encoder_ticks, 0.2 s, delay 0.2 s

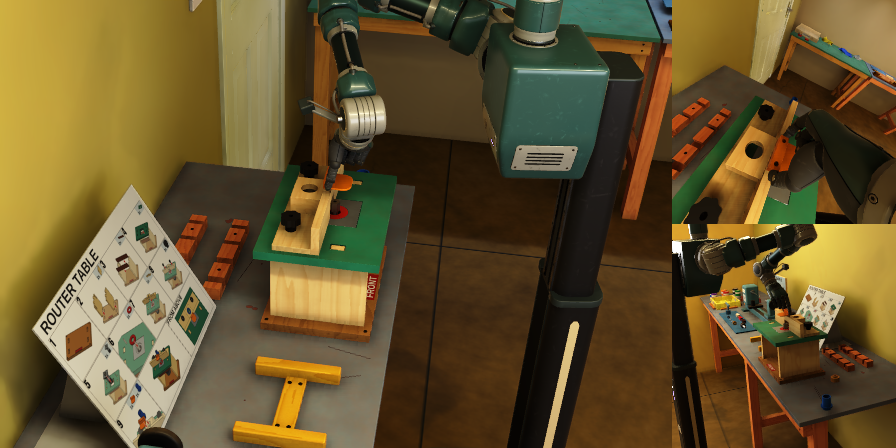R joints 107 21 -123 128 89 -99 -152, 379 -118 280, 26 -5 -96, -17 -98 0, 35, tips 14 12 124, 15 79 125, 6 45 62, -10 43 56, -22 42 50. Torso joints 845. Base. Camera 432 1432 1172, -4 -84 -55, -100 2 3
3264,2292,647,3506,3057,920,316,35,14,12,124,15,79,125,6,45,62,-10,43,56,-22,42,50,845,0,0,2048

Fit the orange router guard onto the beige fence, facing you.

3252,2288,639,3500,3045,925,320,20,15,31,121,17,61,123,6,45,63,-10,43,56,-22,42,50,844,0,0,2048
